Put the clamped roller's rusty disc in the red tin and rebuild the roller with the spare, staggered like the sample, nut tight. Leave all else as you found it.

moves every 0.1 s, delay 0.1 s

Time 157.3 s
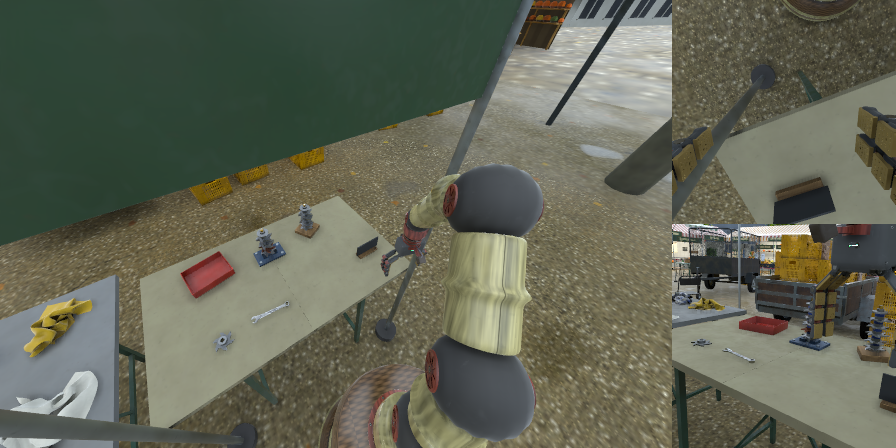C546 R564697379500600499403500476132e551552308

R500498499
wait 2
R499498498e499505499
Re498507497
Re498509496
Re498509495
Re498511495
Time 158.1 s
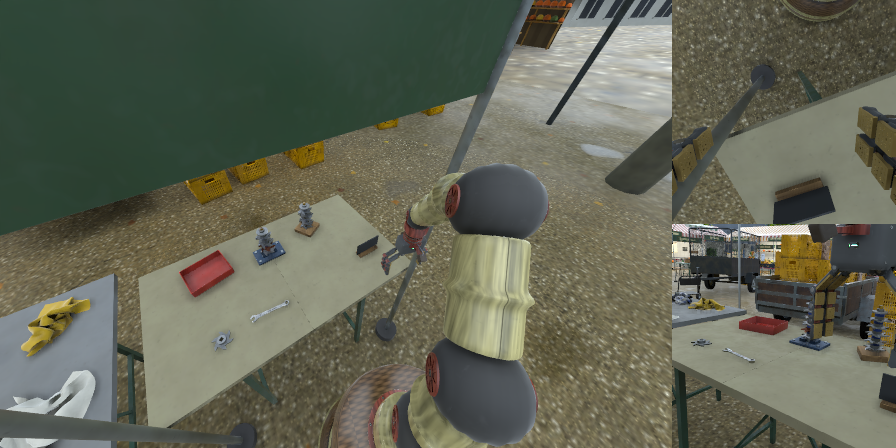C546 R564693379500600499403500476132e550551305

R500497500e498512494
Re498513493
Re498513493
Re498512494
Re498512495
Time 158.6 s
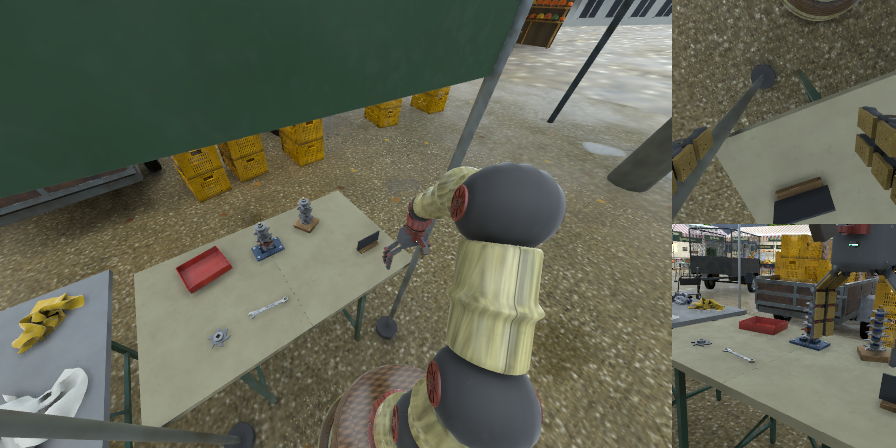C546 R564683379500600500403500476132e549547300

Re498512495
Re498512495
Re499512496
Re498512496
Re499512496
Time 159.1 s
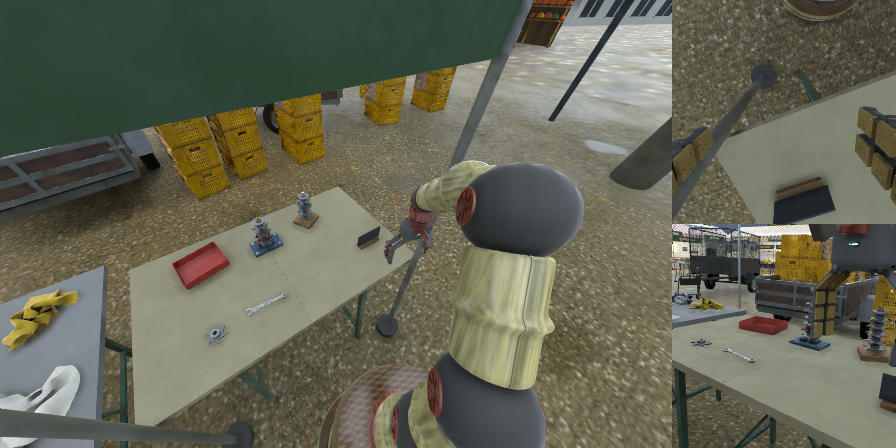C545 R564675379500600500403500476132e548545296

Re499512496
Re498512496
Re498512496
Re498512497
Re499512497
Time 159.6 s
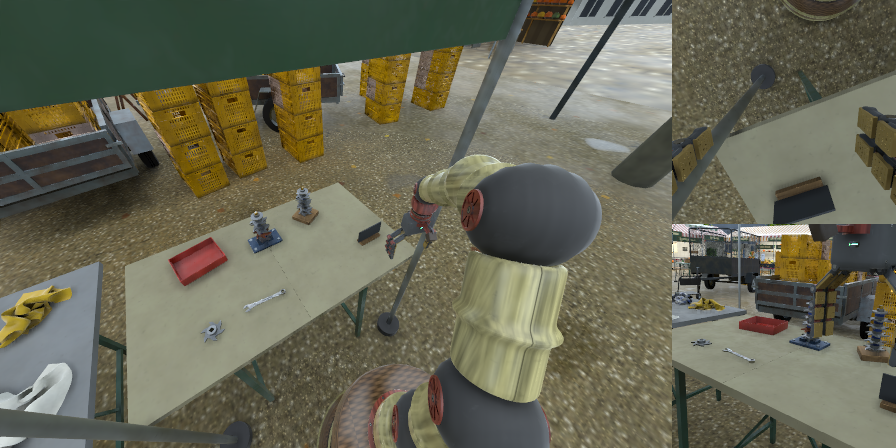C545 R564667379500600499403500476132e548543292

Re499512497
R499499499e499512497
Re499508499
Re500504502
hold
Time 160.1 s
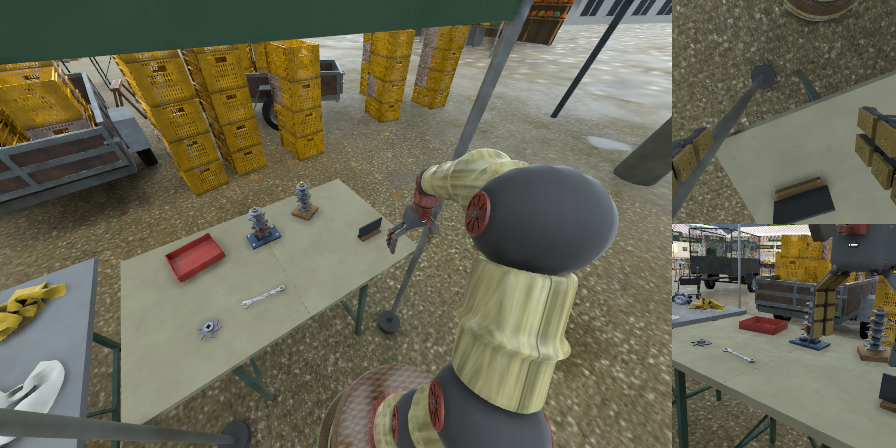C545 R564661379500600500403500476132e547541290

hold
B501501500
B505507500
B512518500
B519529501
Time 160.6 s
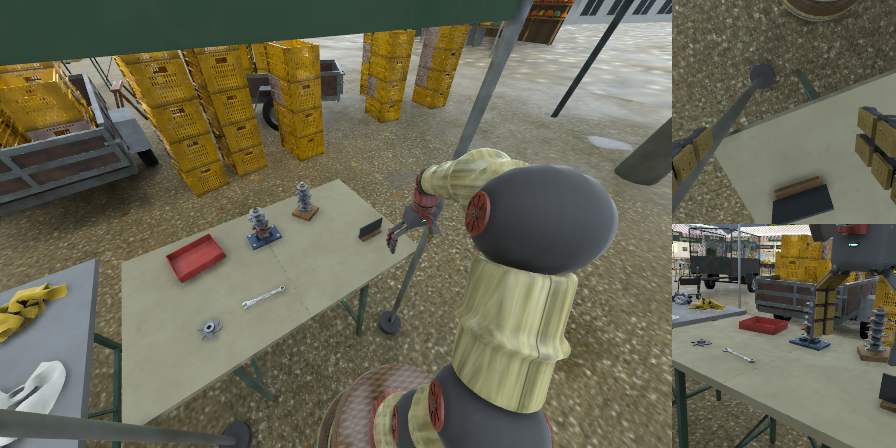C545 R563661380499600499403499476132e545541291

B525538501
B529545501
B533550501
B534552501
B534551501
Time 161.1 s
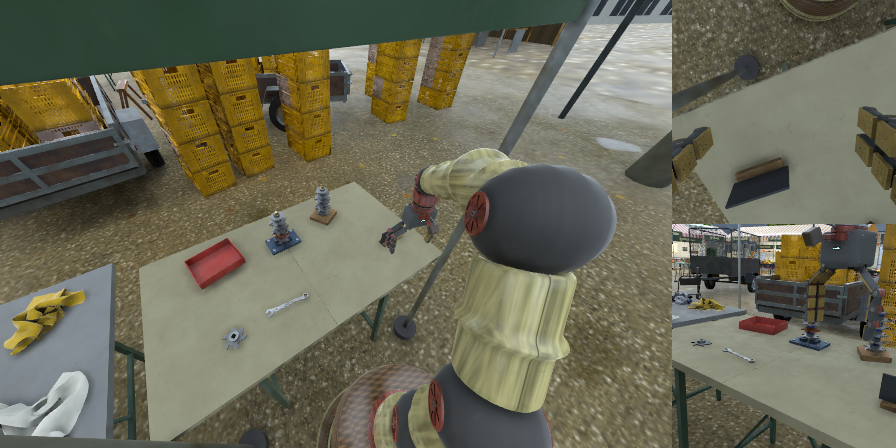C545 R564661379500600499403500476132e547541290

B532548501
B529543501
B523536501
B517526501
B510515501
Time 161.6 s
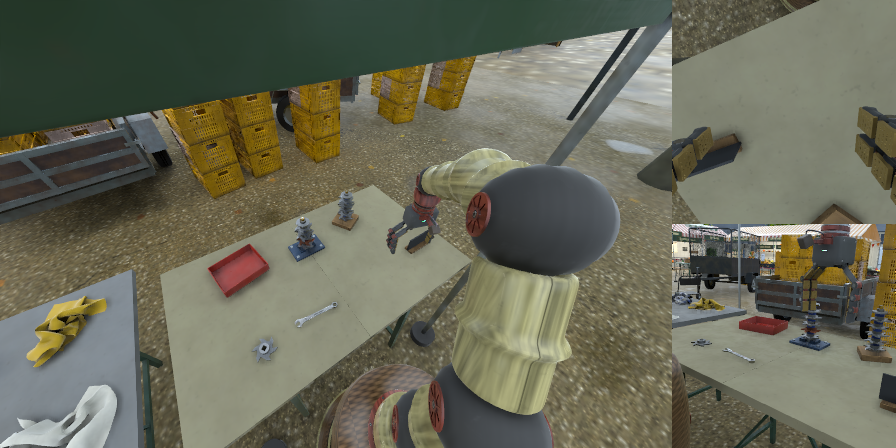C546 R565661378501600499403500476132e549541289

hold
hold
hold
hold
R498499500
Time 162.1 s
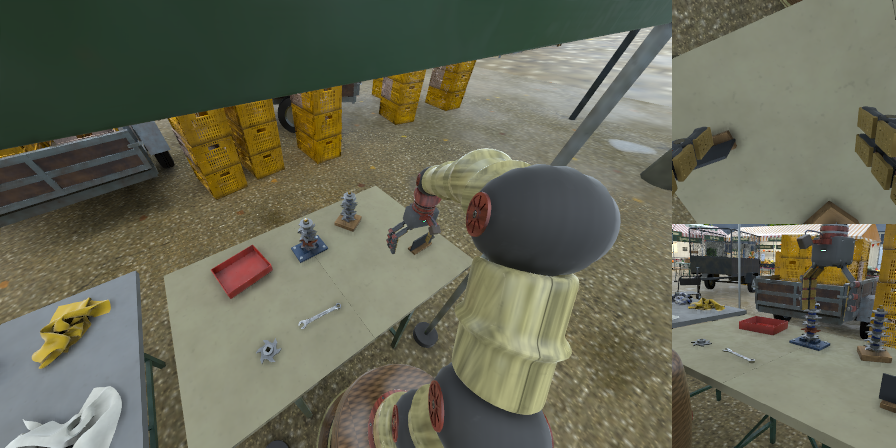C545 R564661379500600499403500476132e547541290

hold
hold
hold
R497489500501504500460
R492479502501509500460
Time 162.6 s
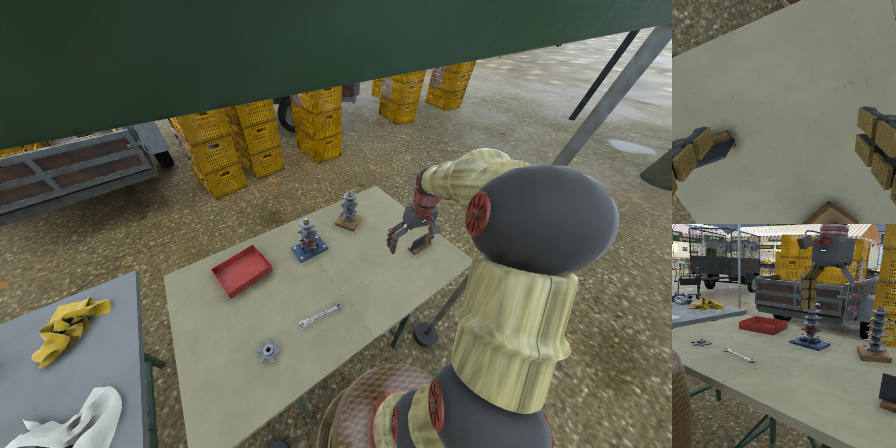C546 R564659379500600500402500478132e547541289

R484475505501513500460
R475476509500515500500
R468480513500516501500
R464485514500517501500
R462489515500517501500
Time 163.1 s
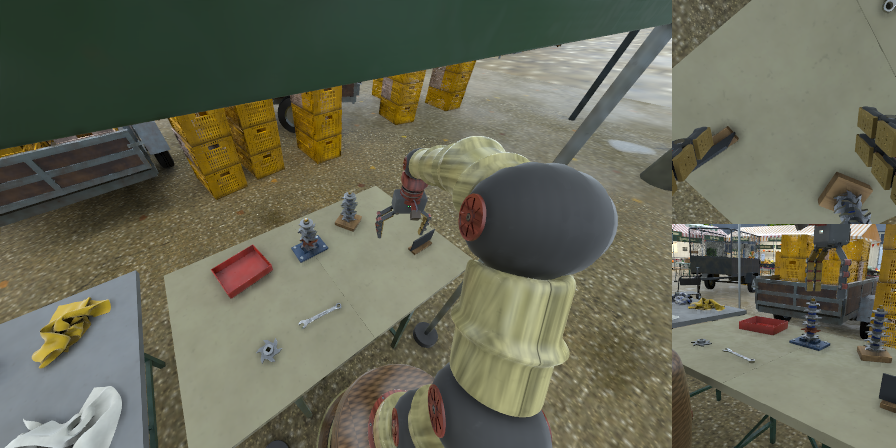C545 R550649385500600500400500507131e543539289

R460491515500516501460
R457493516500516501460
R456494517500516501466
R455495518501517501500
R454497518501517501500
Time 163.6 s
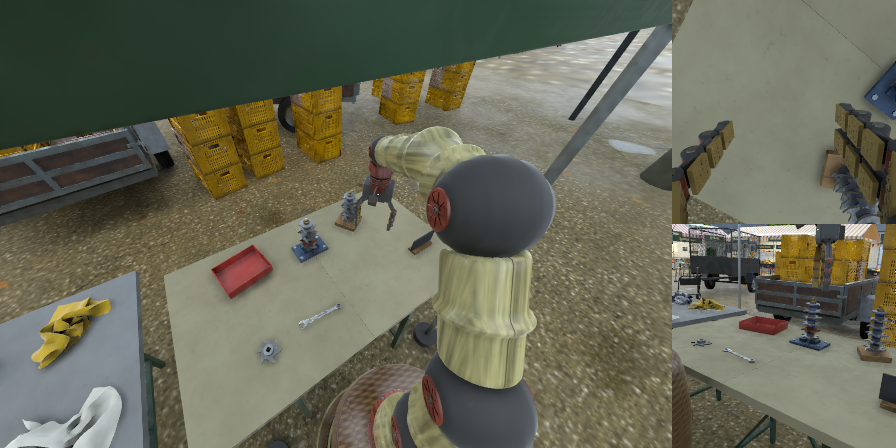C546 R527645395501600500407501538090e537542296

R453498517500516501500
R454499518500516501500
R454499518501516501500
R454499519501516501500
R454498518500516501500
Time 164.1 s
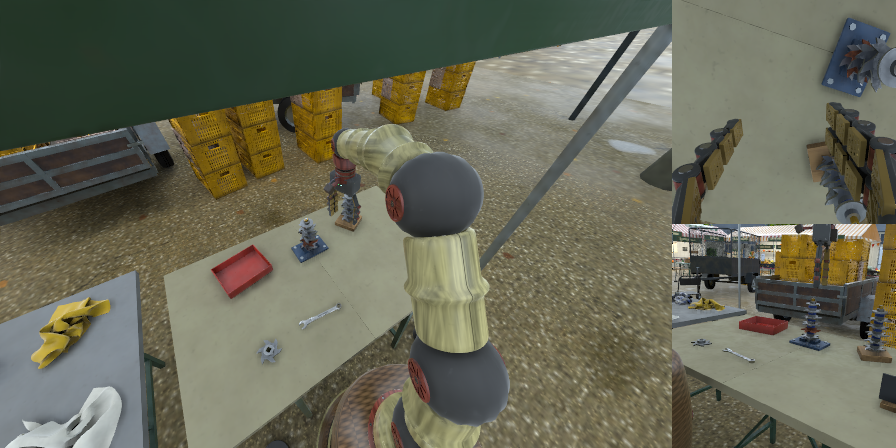C546 R501645405501600500424501564084e527548308

R455499518500516501500
R455499518501516501500
R455499518501516501500
R458499517501516501500
R463502515501515502500
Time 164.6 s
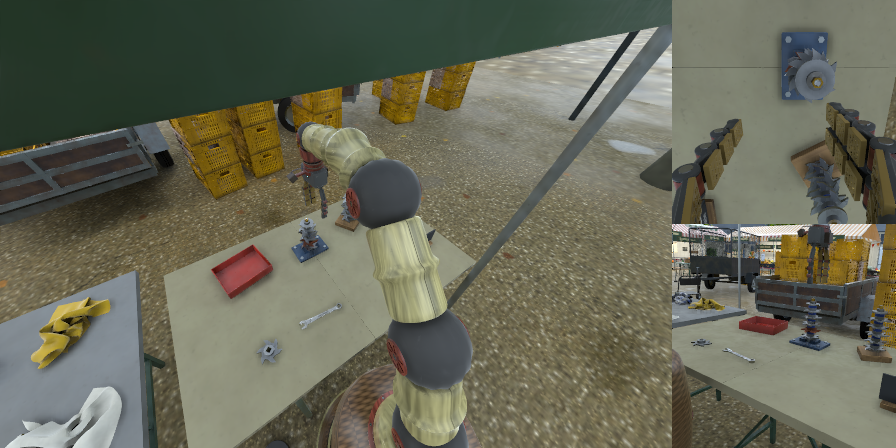C546 R476645415501600500447501585084e515557320

R472507511501513502500
R480510508500511501500
R489511504500509501500
R496509501501509501500
R500504499501521501500
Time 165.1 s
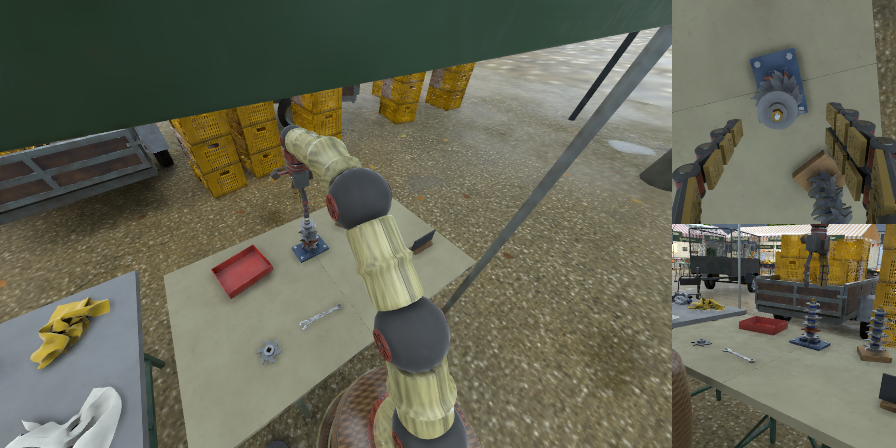C546 R466651419500600500466500594084e510564325

R501499499500532500500
R502499499500524500500
R501499500
hold
hold
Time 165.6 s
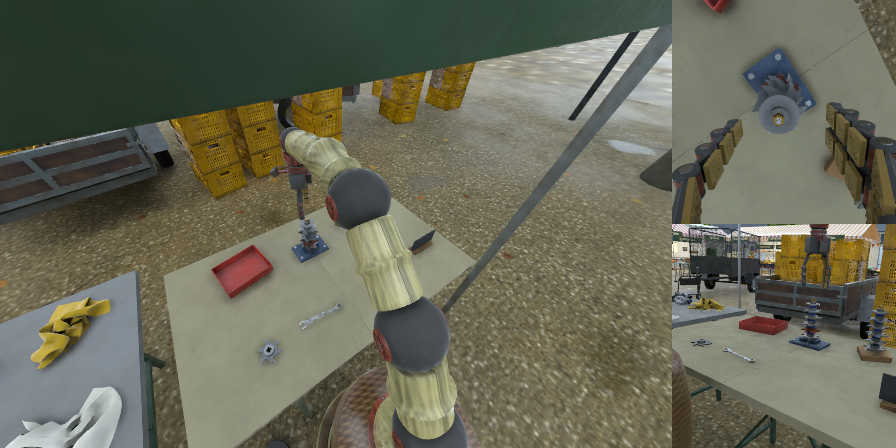C546 R466651420500600500497500600084e509564325

hold
hold
R502498498
R503497498
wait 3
R504504497500500500460
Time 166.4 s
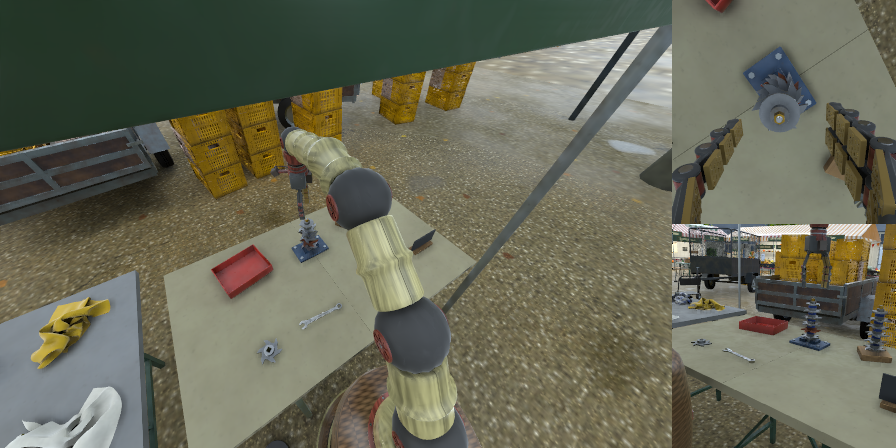C546 R466651420500600500497500600084e510564325

R507510496500499501460
R509513495500499501460
R508512496500499500500
R506512497
R504513498500500500460
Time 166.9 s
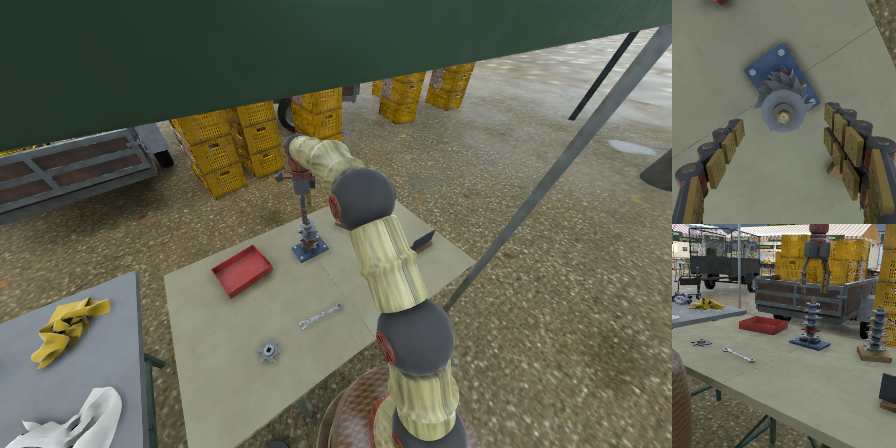C546 R469658418500600500495500600074e511563325

R503511499500500500460
R502508499500500500463
R501503499
hold
hold
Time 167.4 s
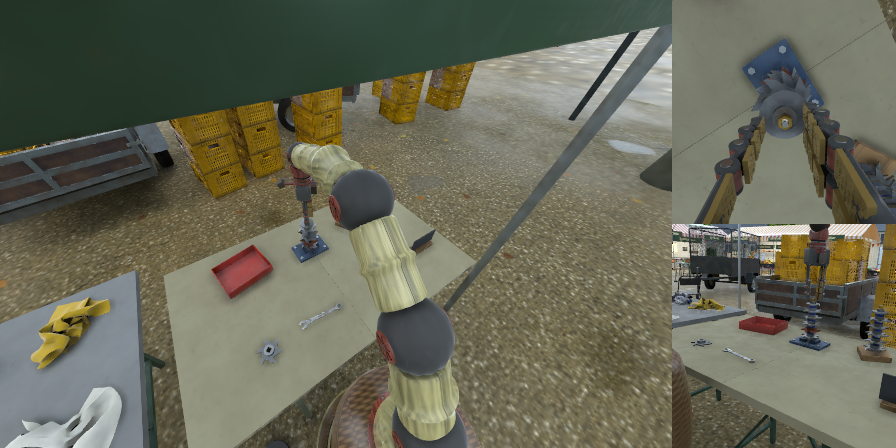C546 R470663418500600500496500600030e511564325

R501498499500500500475
R501499499
hold
hold
hold
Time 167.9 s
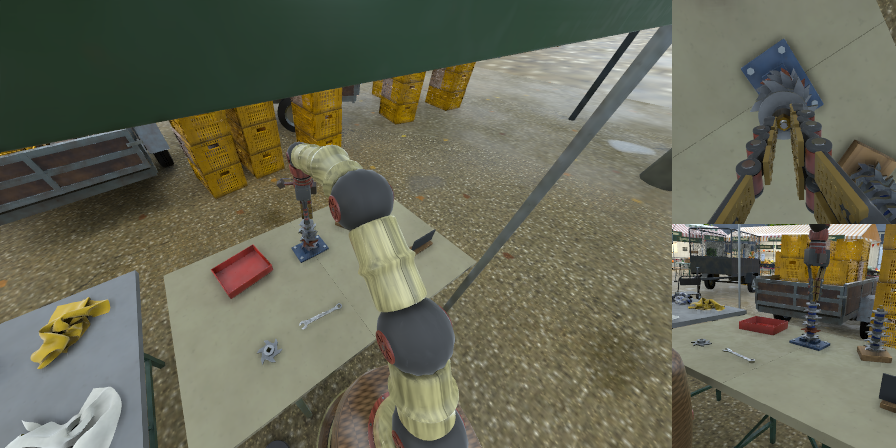C546 R470663418500600500496500600013e511564325

hold
hold
hold
hold
hold
